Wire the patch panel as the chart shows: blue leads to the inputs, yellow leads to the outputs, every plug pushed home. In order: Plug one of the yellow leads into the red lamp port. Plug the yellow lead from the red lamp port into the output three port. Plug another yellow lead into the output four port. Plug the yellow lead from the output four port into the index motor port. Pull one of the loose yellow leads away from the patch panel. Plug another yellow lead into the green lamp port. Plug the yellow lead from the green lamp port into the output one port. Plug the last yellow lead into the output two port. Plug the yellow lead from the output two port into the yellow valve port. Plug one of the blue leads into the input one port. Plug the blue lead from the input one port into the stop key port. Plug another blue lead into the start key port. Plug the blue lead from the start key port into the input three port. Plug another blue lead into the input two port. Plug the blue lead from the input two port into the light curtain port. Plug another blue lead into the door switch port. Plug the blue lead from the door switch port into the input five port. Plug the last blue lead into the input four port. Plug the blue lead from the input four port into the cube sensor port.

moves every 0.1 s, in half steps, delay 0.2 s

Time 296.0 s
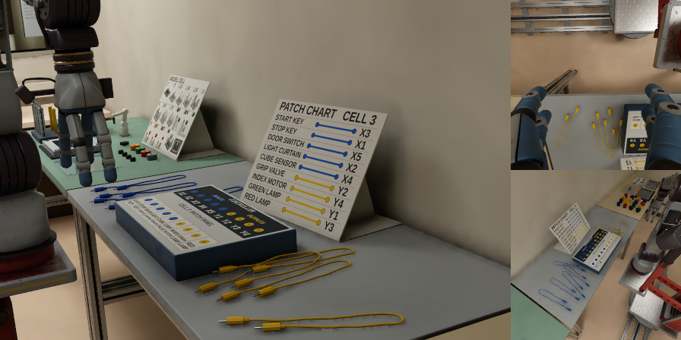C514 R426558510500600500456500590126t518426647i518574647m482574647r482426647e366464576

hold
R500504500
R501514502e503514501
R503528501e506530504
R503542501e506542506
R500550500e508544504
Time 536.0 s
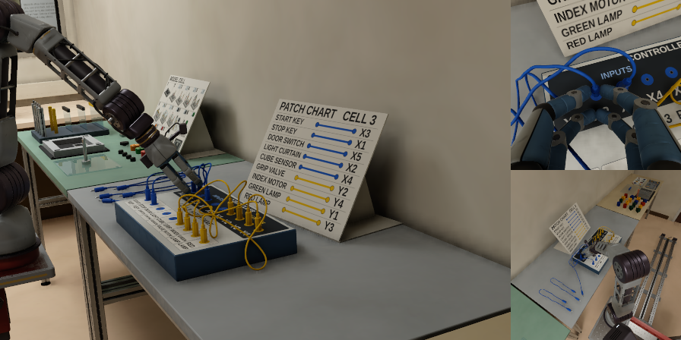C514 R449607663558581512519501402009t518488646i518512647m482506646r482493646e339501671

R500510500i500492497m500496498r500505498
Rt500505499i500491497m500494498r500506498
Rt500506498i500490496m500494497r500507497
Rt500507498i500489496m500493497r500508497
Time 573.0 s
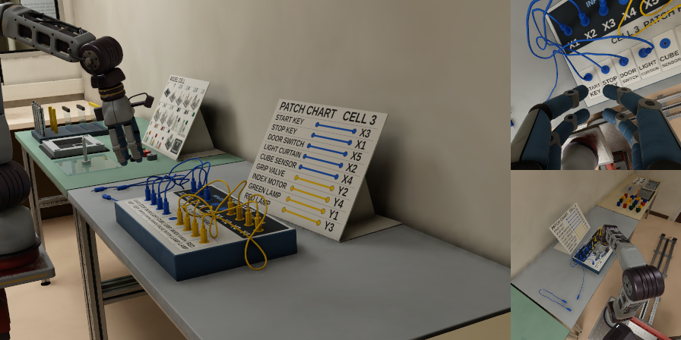C514 R414584654513598516504515401018t518483647i518517647m482517647r482483647e320499675

R461502580511522532500
R461502580511522534500
R461502580511520534500
R460502578511520534500
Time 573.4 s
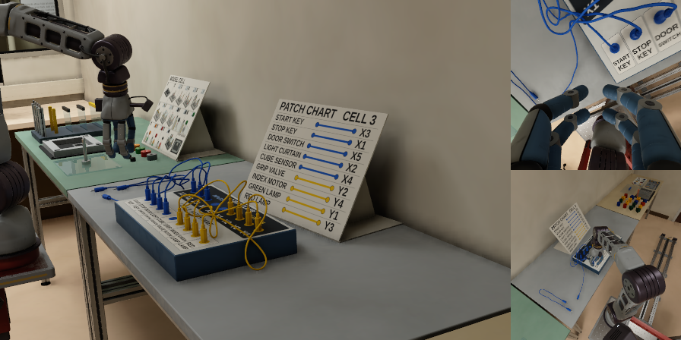C514 R405583670492597521485520403018t518483647i518517647m482517647r482483647e320499675

R460502578511520534500
R460504578511520534500
R461504580511520532500
R461504580511522532500
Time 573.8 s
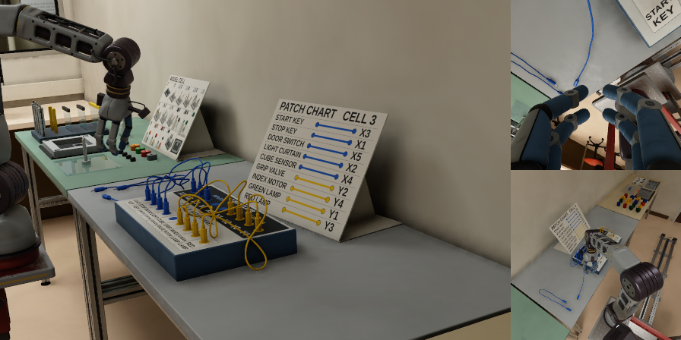C514 R395583689471591531464519409018t518483647i518517647m482517647r482483647e323499675

R462506578511522534500
R463518573511522534500
R468532569511520534500
R473552557511520532500
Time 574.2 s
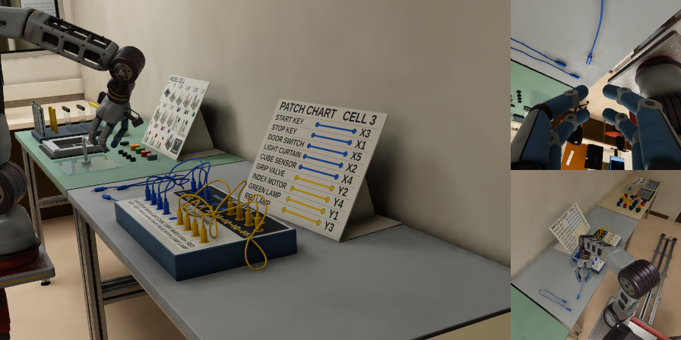C514 R387584703458581540449515415018t518483647i518517647m482517647r482483647e326499675

R480568542511522532500
R490582527511522532500
R498586513510520530500
R499576504507514521500
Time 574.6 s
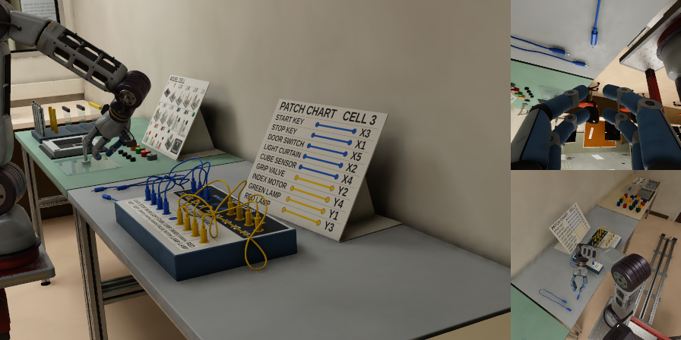C514 R381593715447567552435506425018t518483647i518517647m482517647r482483647e335500676

R500560500
R500534500501502502500
R500514500
hold
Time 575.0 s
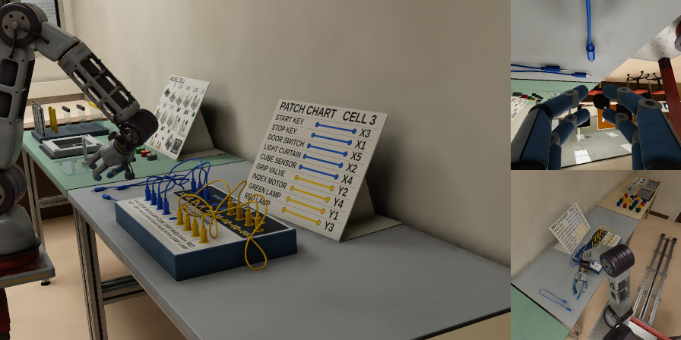C514 R381608717443555560427499432018t518483647i518517647m482517647r482483647e353504676

hold
R501510502
R503522503
R504536505
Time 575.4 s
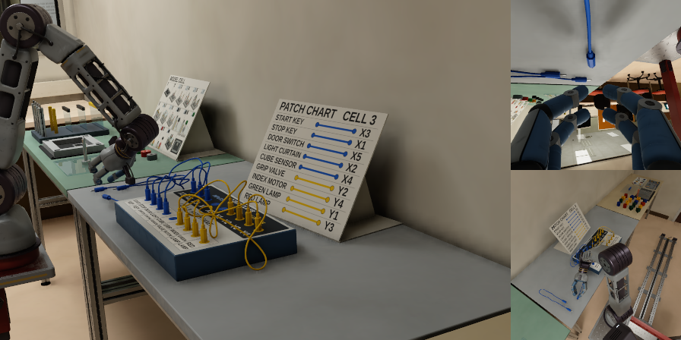C514 R381610717443555561427499432018t518483647i518517647m482517647r482483647e354504676

R503542503
R501540502
R501534502
R500524500
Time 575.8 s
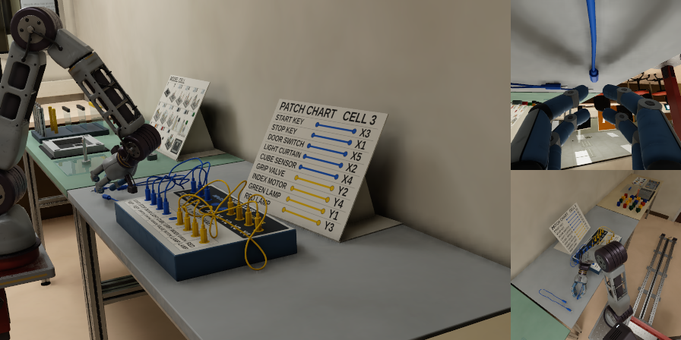C514 R381618718443555561427499432018t518483647i518517647m482517647r482483647e362507677

R500516500
hold
hold
hold
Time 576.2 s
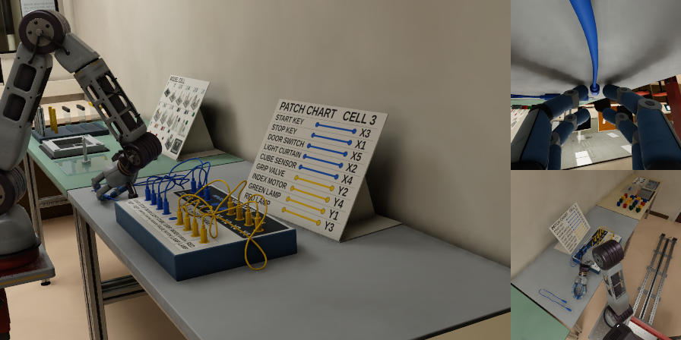C514 R382622718443555561427499432018t518483647i518517647m482517647r482483647e365509677

Rt500504500i500496500m500496500r500504500
R500502500t500506500i500495500m500495500r500505500
Rt500506500i500495500m500495500r500506500
Rt500506500i500495500m500494500r500506500
Rt500501500i500499500m500494500r500506500
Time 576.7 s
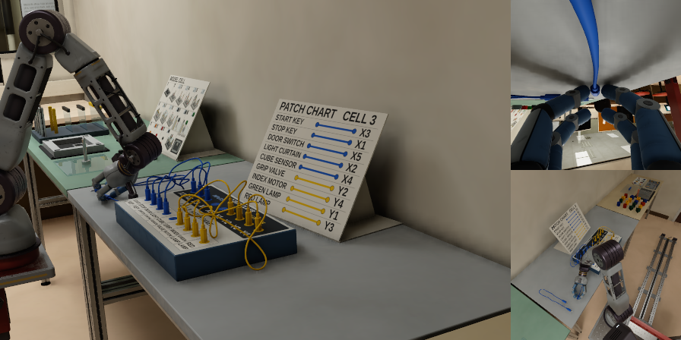C514 R382622718443555561427499432012t518486647i518514647m482514647r482486647e365509677

Rt501500499m500494500r500506500
Rt501504498i500496498m500498499r500502499
Rt500508497i500491497m500495497r500505497
Rt500512496i500486495m500490495r500510495
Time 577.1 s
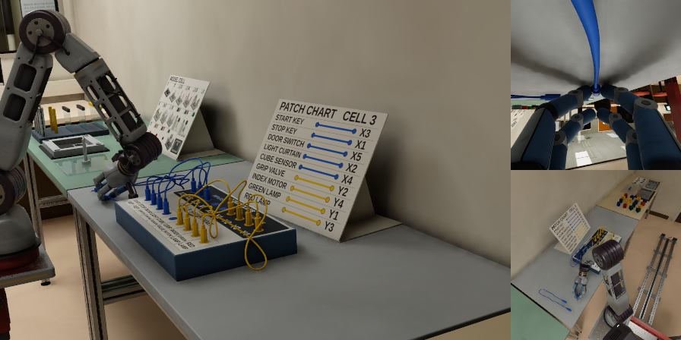C514 R382622718443555560427499432010t518488648i518514647m482508647r482493647e365509677

Rt500510496
hold
hold
R500488500
R500470500499500498500
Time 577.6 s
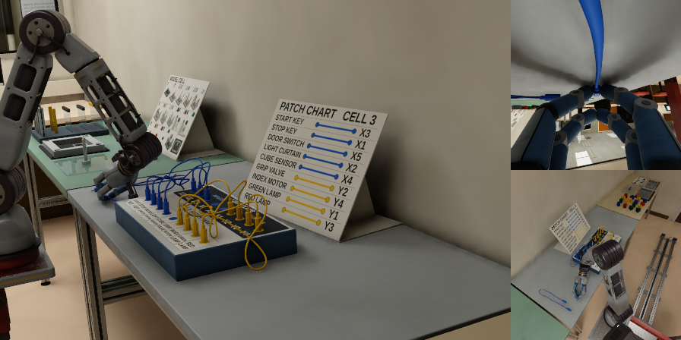C514 R382622718443555560427499432008t518490647i518513647m482506646r482494646e365509677

R498446501497496490500t500508497i500488496m500493497r500507497
R496426501494490483500t500505498i500491497m500497498r500503498
R494404502492486475500i500492498m500498499r500502499
R496392501490484470500i500492497
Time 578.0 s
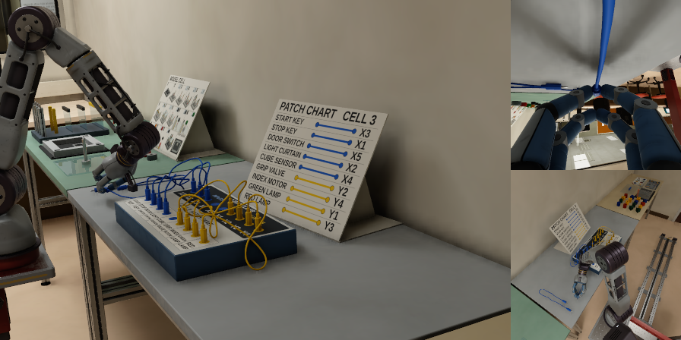C514 R381614718444559559428501431008t518490647i518514647m482506646r482494646e359506677

R499386498489484468500m500497499r500503499
R510390491490484470500i500490496m500496498r500504498
R532406469492484469500t500507498i500489496m500495498r500505498
R554430447492482469500t500507497i500489495m500494497r500506497
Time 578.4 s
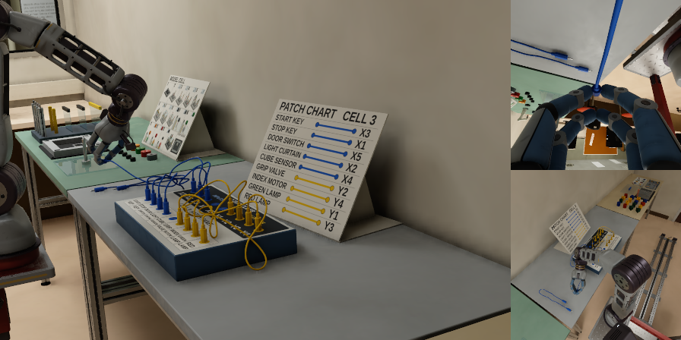C514 R381592718453574548437510423009t518489647i518514647m482507646r482493646e332500677

R567458430489482468500t500508497i500488495m500493497r500507497
R574480423488484468500t500509496i500487494m500492496r500508496
R579494421489484468500i500486494m500491496r500509496
R581502421490482470500
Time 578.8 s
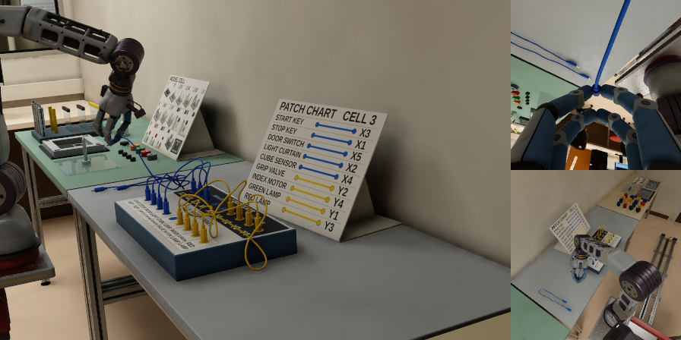C514 R392580706466586537450518415008t518489647i518513647m482506645r482494645e323499675

R581504419489482468500
R581506419488484468500
R579504419488484468500
R579506421489484468500
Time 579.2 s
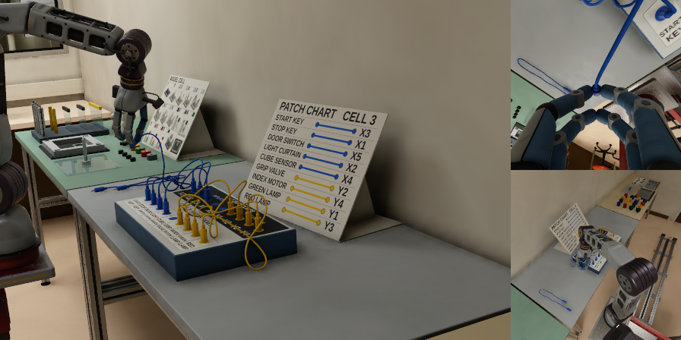C514 R409580689483594528465521409008t518490647i518513647m482506645r482494645e327499675

R581506419489484468500
R581506419489484468500
R581506421489484468500
R579506421487484466500
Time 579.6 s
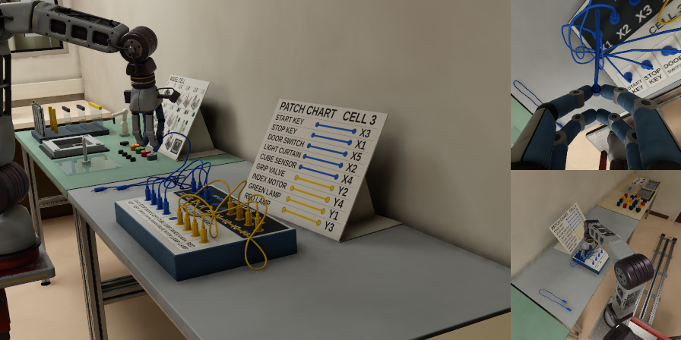C514 R426580673502598520480520404008t518490647i518513647m482506645r482494645e333500674

R579508419487484466500
R581506419489484468500
R581508419489484468500
R581510419489484468500
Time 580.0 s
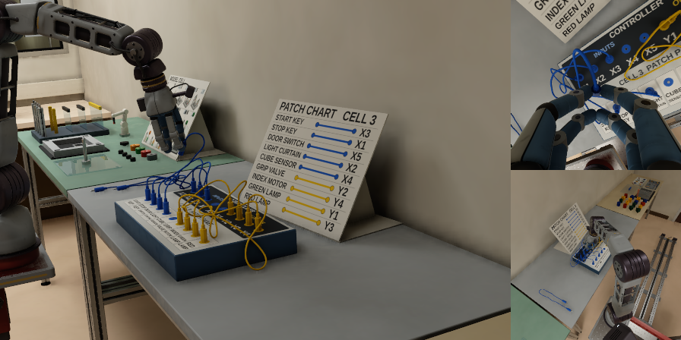C514 R443581656522596514496516401008t518490647i518513647m482506645r482494645e339501671

R579518421489484468500
R574534425489484468500
R560562440489484468500
R545588456491486471500
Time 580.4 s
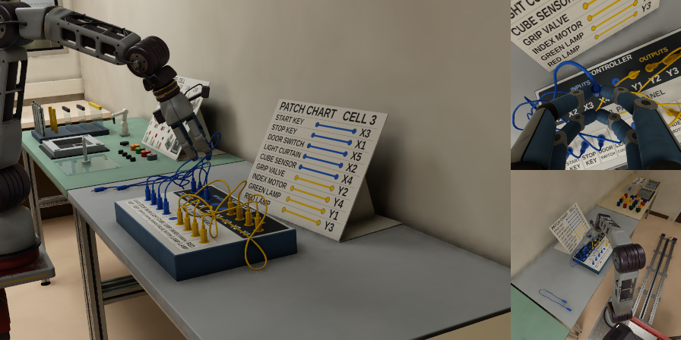C514 R460582640541590512510508401008t518490647i518513647m482506645r482494645e347503666

R523590474494492481500
R508574487
R501552496
R499536498t501507497i500490496m500495498r500505498
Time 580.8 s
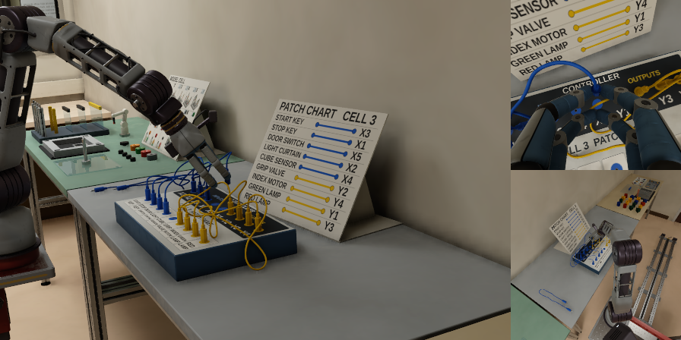C514 R469597632555583511519501402008t518490647i518513647m482506645r482494645e355506660

Rt501506498i500493498m500498499r500502499
R500506500
Rt500506498m500497499r500503499
hold
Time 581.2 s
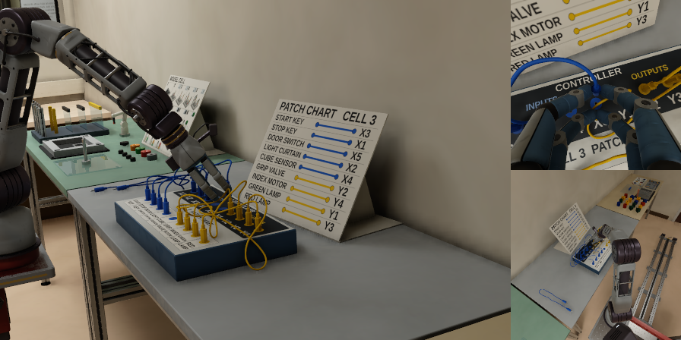C514 R469603632555583511519501402008t519489647i518513647m482507645r482493646e358507659

R500502500
R497506505498500501500
R492510509
R490510509
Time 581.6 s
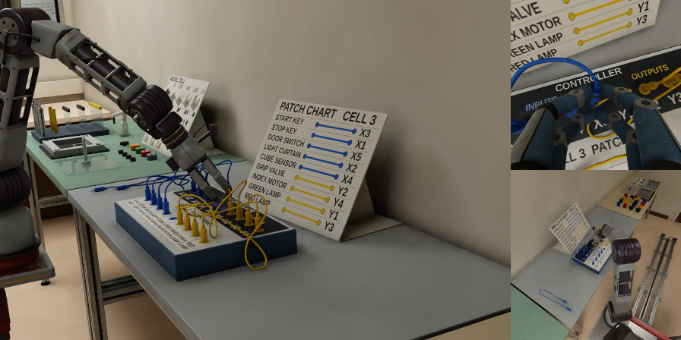C514 R469604632555583511519500402009t519489647i518514647m482507646r482493646e358507659

R492508509499500498500
R496508506
R496510501
R494508494
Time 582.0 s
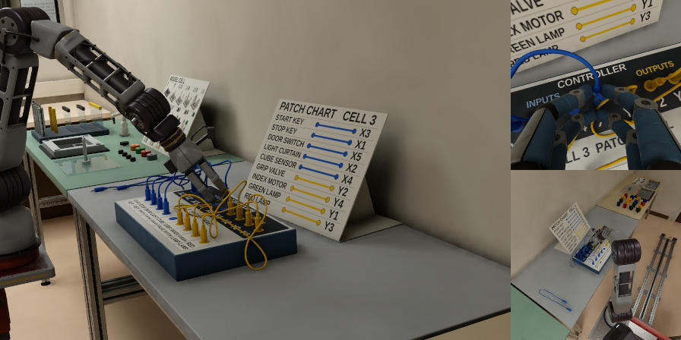C514 R467606634556583510519499402009t519489647i518514648m482507646r482493646e357507659

R491502492
R491500490
R492500490
R492500490
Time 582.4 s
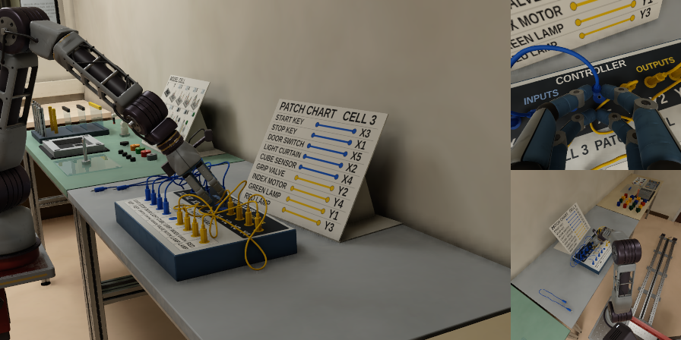C514 R466607633556582510519499402009t519489647i518514648m482507646r482493646e357507659

R494500494
R497500499
R503500503
hold
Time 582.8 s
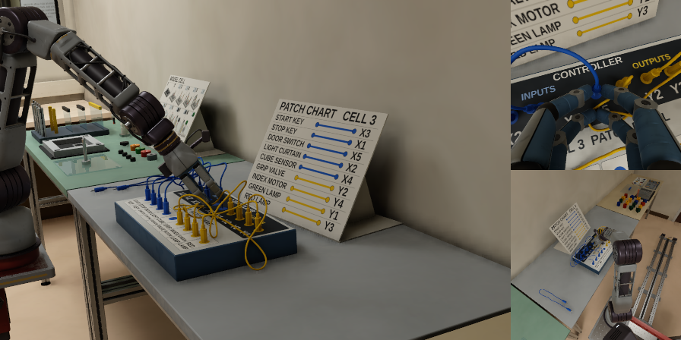C514 R464607631556582510519499402009t519489647i518514648m482507646r482493646e356506659

hold
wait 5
R498504501
R498508501
R500510500
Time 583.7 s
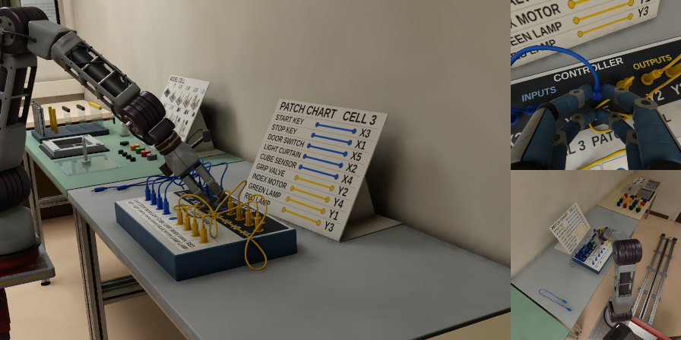C514 R465607632556583510519499402009t519489647i518514648m482507646r482493646e356506659

R500512500
R500510500
R500508500501500502500t500506497i500491496m500496498r500504498
R500508500t500507497i500490496m500495498r500505498
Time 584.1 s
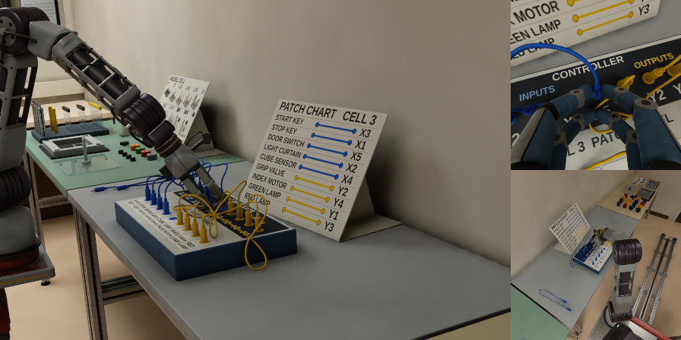C514 R465608632556582510519499402008t519490647i518514647m482507646r482494646e357507659

Rt500508497i500489496m500494498r500506498
Ri500488496m500493497r500507497
Rt500509496i500487495m500492496r500508496
Rm500492496r500509496
R503504501499500504500t500506497i500490496m500496498r500505498
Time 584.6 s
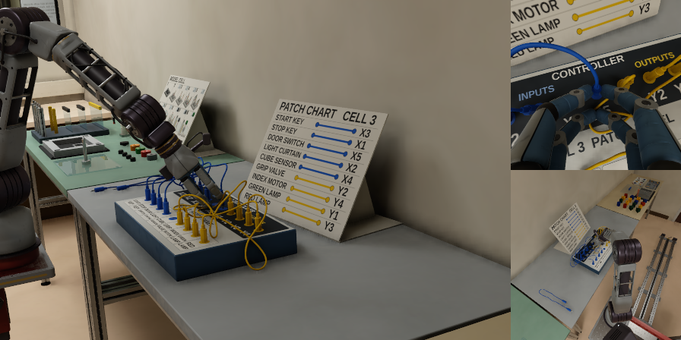C514 R465609632556583510519499402008t519490647i518514647m482506645r482494645e357507658

R503498501499500509500t500500499i500496498m500503500r500497500
R504494501498498513500t500496499i500500499m500508501r500492501
R504490499498498513500t500496500i500501500
R505484496497500511500m500506501r500494501
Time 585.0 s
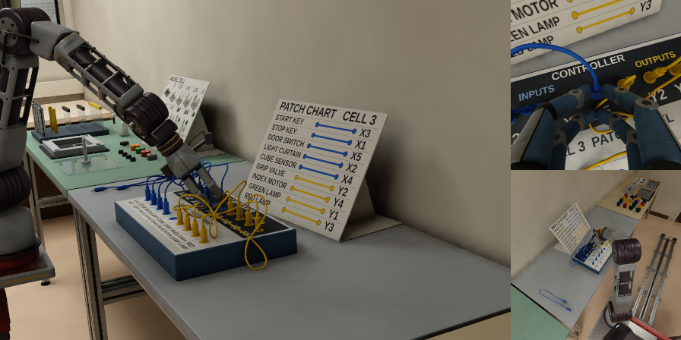C514 R465608632552585510519500402010t519488647i518514647m482508645r482492645e358507659

R503480497499500511500i500501500
R504484499
R502494499499500503500i500502500
hold
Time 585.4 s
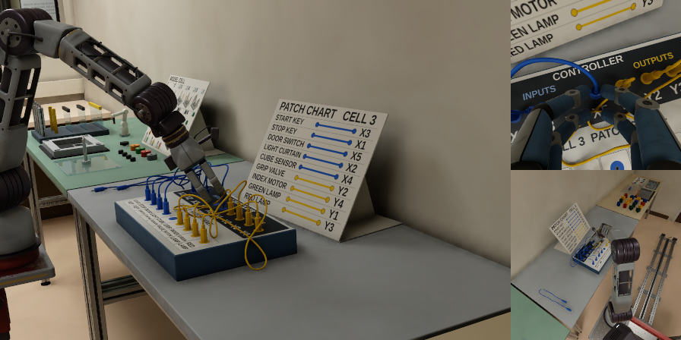C514 R465605631545589509520500402013t519485647i518514646m482514646r482486646e359507659

Ri500502501
Rt500502500i500500501m500499500r500501500
R499502498t500506499i500496500m500495500r500504500
R501502497t500506500i500495500
R503504497t500505500i500495500m500495500r500504500
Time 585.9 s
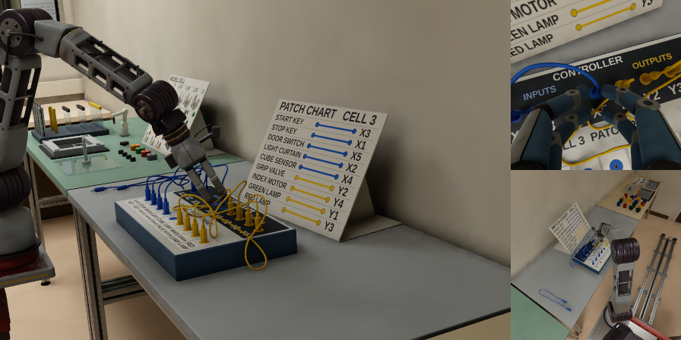C514 R466605631545589508519500402013t519486647i518515647m482515646r482485646e359508659

Rt500499500i500501500m500495500r500504500
Ri500501499m500495500r500504500
R500504500i500501500m500495500r500505500
R498504501m500495500r500505500
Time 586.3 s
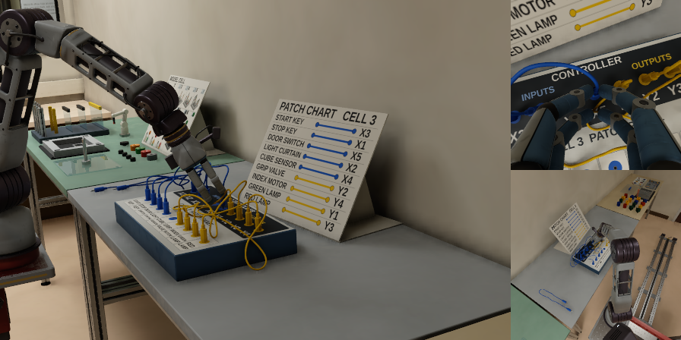C514 R466605631545589509519500402006t519490647i518511647m482508647r482491646e360508658

R498506501m500494500r500505500
R498510501r500506499
R498514501i500498499m500496498r500503498
R499516503t500506498i500490497m500489495r500511495
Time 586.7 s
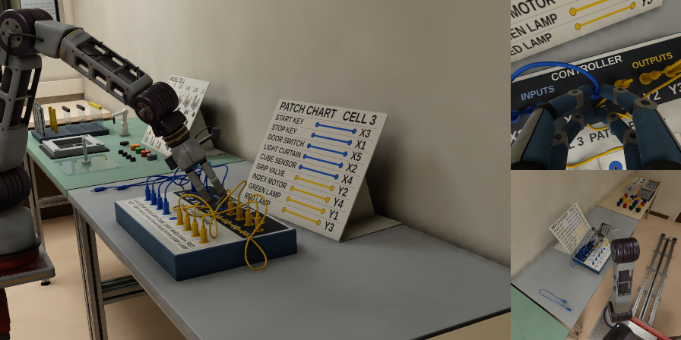C514 R466606631545589508519500402008t519489647i518512647m482506648r482493648e360508658

R499514503t500509497i500487495m500486493r500514494
R499514503t500507497i500490496m500489494r500511495
R498518501t500508497i500488496m500487494r500512495
R498518501501500502500t500509496i500486494m500485492r500514493
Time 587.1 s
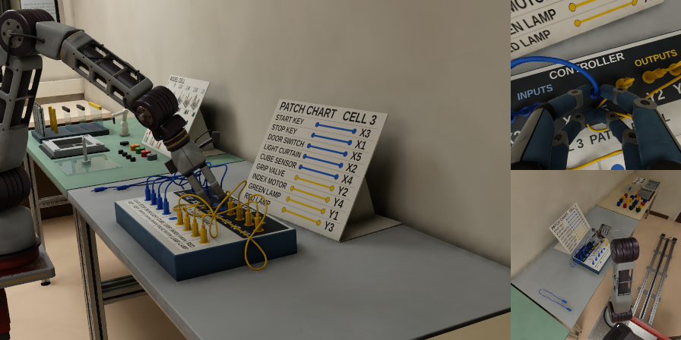C514 R465608631545589508519499402008t519488647i518512647m482505648r482494647e360508658

Rt500510496i500485494m500483492r500515493
Rt499512495i500483492m500481490r500517492
Rt499513494i500481491m500479489r500518491
R500512500r500519491
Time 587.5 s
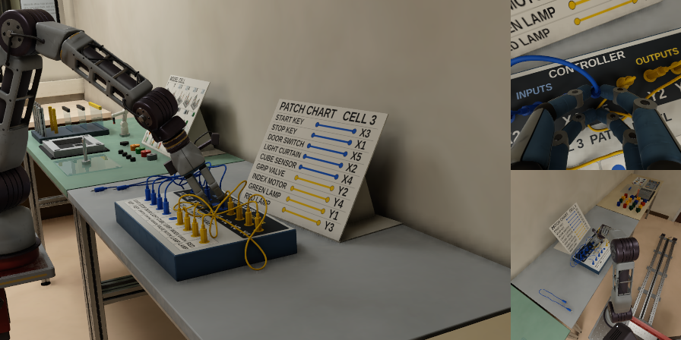C514 R465609631545589509519500402008t519489647i518512647m482505648r482495646e360508658

R500506500t500509496i500486494m500486492r500512494
R501500502t500502499i500495498m500499497r500500499
R501496502t500497500i500502500m500508499r500492500
R500494500i500503500m500508500r500490501
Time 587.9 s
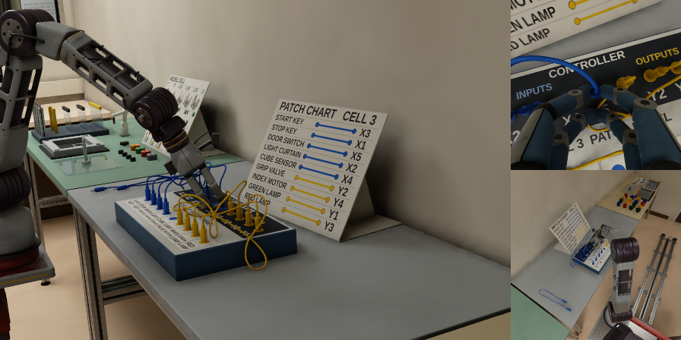C514 R465609631545589509519500402007t519489646i518512646m482505647r482495646e360508658

R502486499t500498500i500503500r500489501
R502480499r500492501
R500484500r500498500
R500492500r500501500
